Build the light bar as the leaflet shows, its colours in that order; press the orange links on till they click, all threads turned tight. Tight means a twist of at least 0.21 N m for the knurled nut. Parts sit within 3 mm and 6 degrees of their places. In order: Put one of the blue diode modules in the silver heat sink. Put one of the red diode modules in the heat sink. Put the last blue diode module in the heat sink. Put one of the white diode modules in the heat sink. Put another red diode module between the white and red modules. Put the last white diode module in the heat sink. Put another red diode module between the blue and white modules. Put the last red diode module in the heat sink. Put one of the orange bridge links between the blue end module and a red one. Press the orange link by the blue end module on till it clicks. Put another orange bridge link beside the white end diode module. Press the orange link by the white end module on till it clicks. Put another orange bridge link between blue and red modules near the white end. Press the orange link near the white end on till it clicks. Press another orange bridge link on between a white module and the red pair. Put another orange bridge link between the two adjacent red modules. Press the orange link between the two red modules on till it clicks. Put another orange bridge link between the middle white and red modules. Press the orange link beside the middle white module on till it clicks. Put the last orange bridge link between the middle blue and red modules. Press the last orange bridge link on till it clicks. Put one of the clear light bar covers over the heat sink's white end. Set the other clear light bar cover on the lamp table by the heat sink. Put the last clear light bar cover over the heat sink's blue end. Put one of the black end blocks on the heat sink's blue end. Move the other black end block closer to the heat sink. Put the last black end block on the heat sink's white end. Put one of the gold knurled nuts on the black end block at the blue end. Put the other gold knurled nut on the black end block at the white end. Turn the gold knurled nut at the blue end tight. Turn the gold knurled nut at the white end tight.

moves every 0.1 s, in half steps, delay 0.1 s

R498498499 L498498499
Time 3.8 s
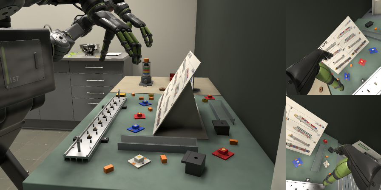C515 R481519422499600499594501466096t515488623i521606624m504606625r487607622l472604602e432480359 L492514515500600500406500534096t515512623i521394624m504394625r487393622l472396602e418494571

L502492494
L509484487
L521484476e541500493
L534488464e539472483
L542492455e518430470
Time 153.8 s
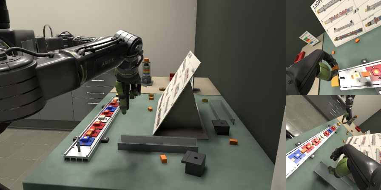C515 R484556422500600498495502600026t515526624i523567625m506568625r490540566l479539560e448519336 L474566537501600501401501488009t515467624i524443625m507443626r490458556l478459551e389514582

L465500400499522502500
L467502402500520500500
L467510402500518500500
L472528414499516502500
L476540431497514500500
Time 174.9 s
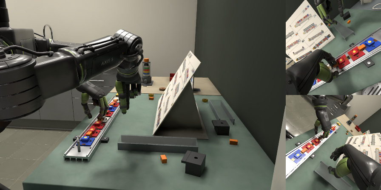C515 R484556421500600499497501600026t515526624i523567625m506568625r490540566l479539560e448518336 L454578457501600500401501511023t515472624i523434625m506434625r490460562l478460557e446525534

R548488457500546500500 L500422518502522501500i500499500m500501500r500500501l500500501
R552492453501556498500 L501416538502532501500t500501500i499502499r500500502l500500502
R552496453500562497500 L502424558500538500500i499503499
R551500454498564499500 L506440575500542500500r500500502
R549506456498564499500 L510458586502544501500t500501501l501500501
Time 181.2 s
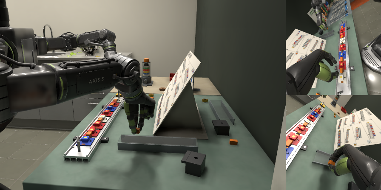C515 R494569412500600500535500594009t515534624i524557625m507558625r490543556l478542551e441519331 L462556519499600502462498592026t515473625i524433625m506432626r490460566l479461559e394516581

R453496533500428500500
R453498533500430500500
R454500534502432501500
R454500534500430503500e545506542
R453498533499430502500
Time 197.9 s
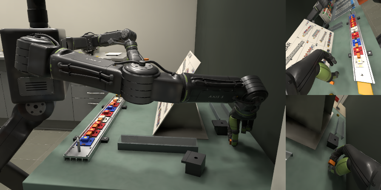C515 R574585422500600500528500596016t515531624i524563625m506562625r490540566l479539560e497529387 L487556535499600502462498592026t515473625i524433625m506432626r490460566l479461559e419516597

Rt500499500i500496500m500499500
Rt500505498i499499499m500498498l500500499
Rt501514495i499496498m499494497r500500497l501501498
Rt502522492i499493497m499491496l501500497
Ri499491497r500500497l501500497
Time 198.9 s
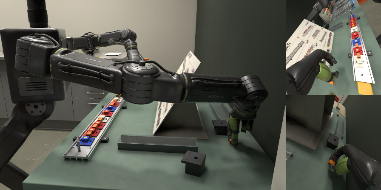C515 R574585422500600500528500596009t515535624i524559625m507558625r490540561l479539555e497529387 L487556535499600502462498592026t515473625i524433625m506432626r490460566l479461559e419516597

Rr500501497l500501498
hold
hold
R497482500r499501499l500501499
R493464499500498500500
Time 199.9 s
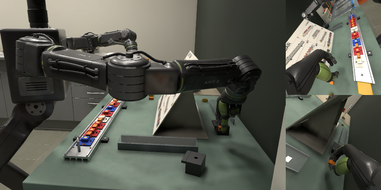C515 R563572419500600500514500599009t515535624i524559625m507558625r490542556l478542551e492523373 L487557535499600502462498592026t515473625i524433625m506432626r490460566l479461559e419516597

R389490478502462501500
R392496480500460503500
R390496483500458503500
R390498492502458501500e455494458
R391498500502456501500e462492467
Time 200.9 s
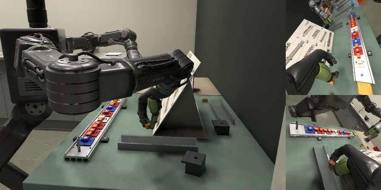C515 R504569418501600500441501581009t515535624i524559625m507558625r490542556l478542551e469521349 L487556535499600502462498592026t515473625i524433625m506432626r490460566l479461559e419516596

R418498572502456501500t503518493r500501500
R423498579500458503500
R429498584499460502500
R432498590500460500500
R434498591502462501500e569512595
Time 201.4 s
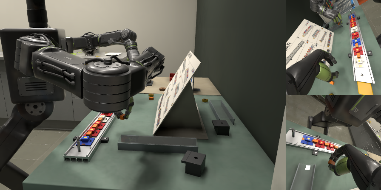C515 R480569441500600499412501547009t516535624i524560625m507558625r490543556l478542551e482524360 L487556535499600502462498592026t515473625i524433625m506432626r490460566l479461559e419516596

R432498592502464501500e565506605
R434500591503468500500
R435506587503472500500
R443512578502476501500
R465520546500486500500
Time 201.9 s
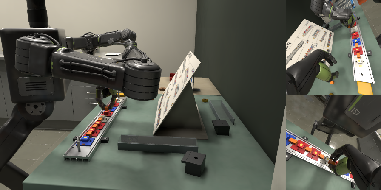C515 R462570466500600500401500516009t516535624i524560625m507558625r490543556l478542551e498528390 L487557535499600502462498592026t515473625i524433625m506432626r490460566l479461559e419516596

R487526515501494498500
R497518497
R500506494502500501500
R500498497
hold
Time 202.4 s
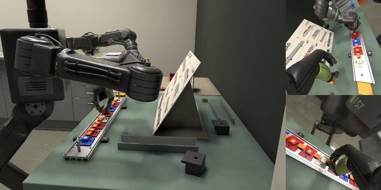C515 R460575470500600500401500512009t516535624i524560625m507558625r490543556l478542551e500532399 L487556535499600502462498592026t515473625i524433625m506432626r490460566l479461559e419516596

hold
hold
R498498496t501518494
R500498494
hold
hold
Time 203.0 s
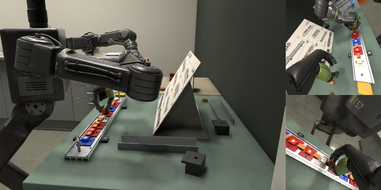C515 R460575470500600500401500512009t516535624i524559625m507558625r490543556l478542551e500531398 L487557535499600502462498592026t515473625i524433625m506432626r490460566l479461559e419516596

hold
R498500499500498500500
R496504499500492500500
R496506499500492500500
R497508497
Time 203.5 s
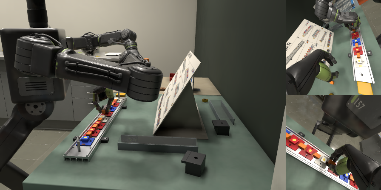C515 R459575470500600500400500509009t516535624i524559625m507558625r490543556l478542551e500532399 L487557535499600502462498592026t515473625i524433625m506432626r490460566l479461559e419516596

R497510497
R498510496
R500510497
R498510499
R498510499
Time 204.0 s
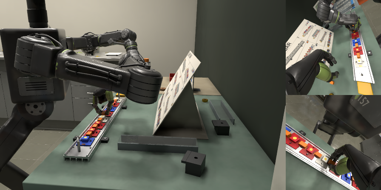C515 R459578470500600500400500508009t516535624i524559625m507558625r490543556l478542551e500533399 L487556535499600502462498592026t515473625i524433625m506432626r490460566l479461559e419516596

R498498499
hold
hold
hold
hold
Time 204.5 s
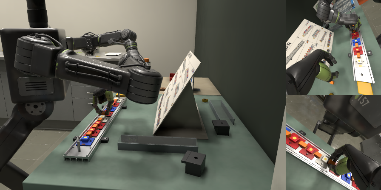C515 R459578470500600500400500508009t516535624i524559625m507558624r490543556l478542551e500534399 L487557536499600502462498592026t515473625i524433625m506432626r490460566l479461559e419516596

hold
hold
R500500494
hold
R501498496
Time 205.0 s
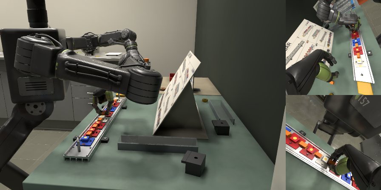C515 R459578469500600500400500508009t516535624i524559625m507558624r490543556l478542551e500534399 L487557536499600502462498592026t515473625i524433625m506432626r490460566l479461559e419516596

R503500497
R503500500
R502500501
R502500504
R500500503
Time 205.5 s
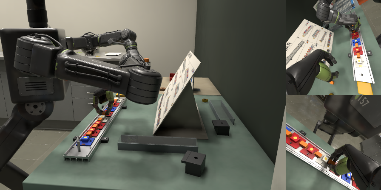C515 R460578470500600500400500508009t516535624i524559625m507558624r490543556l478542551e500534399 L487556535499600502462498592026t515473625i524433625m506432626r490460566l479461559e419516596

R497500503
R496500502
R496500499
R493500496
hold
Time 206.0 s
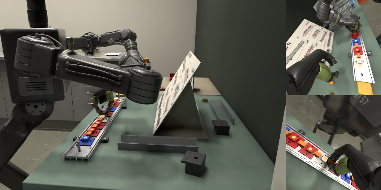C515 R459578470500600500400500508009t516535624i524559625m507558625r490543556l478542551e500534400 L487557535499600502462498592026t515473625i524433625m506432626r490460566l479461559e419516596

R494498495
R494500492
R497500492
R499500492
hold
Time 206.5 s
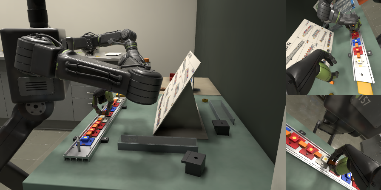C515 R459578470500600500400500508009t514534624i524558625m507558625r490543556l478542551e500534399 L487557536499600502462498592026t515473625i524433625m506432626r490460566l479461559e419516596

R500500497
R500500500t503519493m499491497
hold
hold
hold
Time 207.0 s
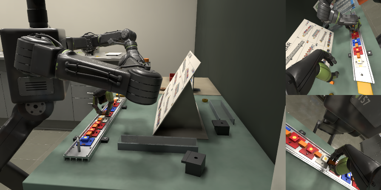C515 R459579470500600500400500508009t514535624i524559625m507558625r490543556l478542551e499534399 L487557535499600502462498592026t515473625i524433625m506432626r490460566l479461559e419516596

hold
R498504496
R498508496
R498510496
R498508496
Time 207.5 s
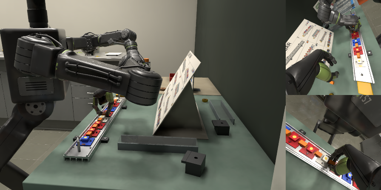C515 R459579470500600500400500508009t514534624i524558625m507558625r490543556l478542551e499535399 L487557536499600502462498592026t515473625i524433625m506432626r490460566l479461559e419516596

R500498497
hold
hold
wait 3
R498500496500502500500t503515495i499495498m499493496
R500500497500506500500t501505499i500498500m500497499
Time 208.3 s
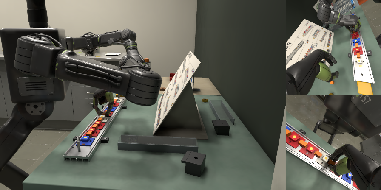C515 R459579470500600500400500508009t514534624i524558625m507558625r490543556l478542551e499535399 L487557536499600502462498592026t515473625i524433625m506432626r490460566l479461559e419516596

R508500497t500499500i500501500m500501500
R515500495t500497500i500503500m500503500
R515500495t500494500i500504500m500504500
Rt500493500i500506499m500506499r500498503l501498504
R503500497i499505499m500505498r500499503l500499503
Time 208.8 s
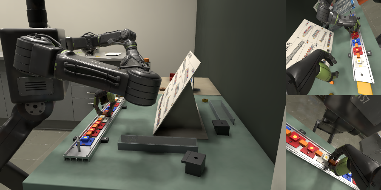C515 R461579470499600500401499510016t514533624i524564625m507564626r490543556l478542551e499535398 L487556536499600502462498592026t515473625i524433625m506432626r490460566l479461559e419516596

R497496497t501497500i499504499r500498507l501498506
R494488498i499502500m499501499r500500504l500499503
R496480499i500498501m499499501r500500504l500500503
R505476497m500498501r500500502l500500502
R514478496r500500502
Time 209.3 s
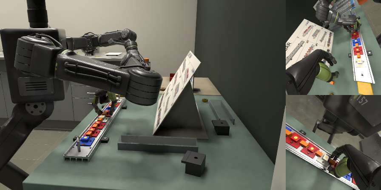C515 R461577469500600500401500511028t515526624i523570625m506569625r490541563l478539557e499534398 L487557535499600502462498592026t515473625i524433625m506432626r490460566l479461559e419516596

R517492496
R512506495r500499501l501500501
R505512497r500499501
R500512497r500499501
R500516497
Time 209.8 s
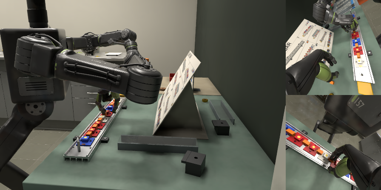C515 R464576469499600500401499510026t515526624i524567625m507568625r490541565l479539559e499533397 L487556535499600502462498592026t515473625i524433625m506432626r490460566l479461559e419516596

R501518498
R504518498
hold
Rm500502502
hold
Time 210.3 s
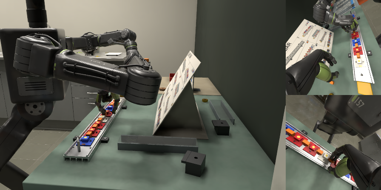C515 R464576469498600500401498510025t515526624i524567625m506567624r490540566l479539559e499534397 L487556535499600502462498592026t515473625i524433625m506432626r490460566l479461559e419516596

R503514497 L501496498
R503504497i500502501 L509490502500504500500
R503486497 L519482509500510500500
R505452491 L545482521500518500500
R507420483i500499500e506450490 L568490535500528500500
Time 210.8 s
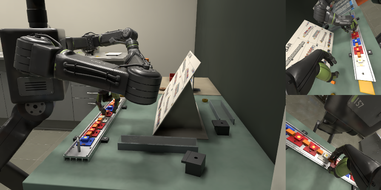C515 R465575469499600500401499510027t515526624i524568626m506568626r490540566l479539559e499533397 L489555537499600502465498594026t515473625i524433625m506432626r490460566l479461559e421516596

R519412463m500499499 L576504540498538499500
R529420446501500498500 L575522539498542499500
R538438427 L562552530500544500500
R545458415498500499500 L543574521500544500500
R549474410 L524586513501538498500
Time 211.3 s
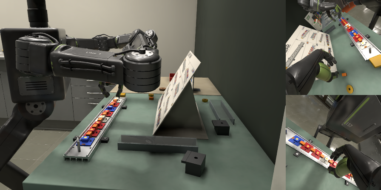C515 R471555458501600501401500511026t515526624i524567626m506567625r490540566l479539559e498522386 L509560547499600500499500600026t515473625i524433625m506432626r490460566l479461559e441519587

R549484410e464488426 L510584506500530497500e532530472
R549492407498500499500e460490430 L503564503500520500500e521520479
R549496407e459496438 L500538500501508498500
R551500409e461498447 L498516499
R551500409e463492454
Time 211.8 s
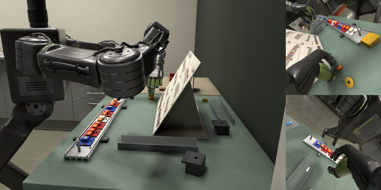C515 R484551435501600501401501511026t515526624i524567626m506567625r490540566l479539559e487519366 L512578549499600500523500597026t515473625i524433625m506432626r490460566l479461559e449527580

R549502413e466482460 L498498499500500500500
R544506422e472480468
R529512448e483488480
R515516473e491498492
R506512490e500500497
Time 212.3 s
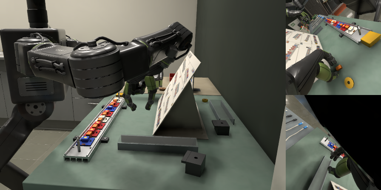C515 R498552411501600501401501511026t515526624i524567626m506567625r490540566l479539559e478516355 L512580549500600500523500597026t515473625i524433625m506432626r490460566l479461559e449527580

R498502499498500499500
hold
hold
hold
hold
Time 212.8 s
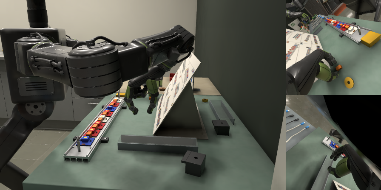C515 R499554410502600500401502511026t515526624i524567626m506567625r490540566l479539559e477515355 L512580549500600500523500597026t515473625i524433625m506432626r490460566l479461559e449527580

R499498502
R497498503
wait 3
L496500499500498500500
L493504499500496500500
L490512499
